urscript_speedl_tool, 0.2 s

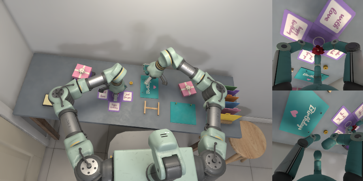R 172 1038 583, -32 95 -1, -95 -32 -3, 10, tips 0 0 147, 17 9 108, -17 10 108. L 0 1098 509, 0 100 0, -85 0 53, 27, tips 0 23 132, 18 -10 132, -18 -10 132. Base. Camera 1929, 10 90 44, 99 -11 0

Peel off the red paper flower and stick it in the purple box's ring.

speedl(in_tool([0.000, 0.000, 0.000, 0.00, 0.00, 0.00]), a=5) # right
rq_move(238) # right
set_thumb([0.000, 0.000, 0.000]) # right
set_index([0.000, 0.000, 0.000]) # right
set_middle([0.000, 0.000, 0.000]) # right
speedl(in_tool([0.003, 0.010, 0.002, 0.00, 0.00, 0.00]), a=5) # left
rq_move(234) # left
set_thumb([0.000, 0.000, 0.000]) # left
set_index([0.000, 0.000, 0.000]) # left
set_middle([0.000, 0.000, 0.000]) # left
set_base([0.000, 0.000, 0.00])
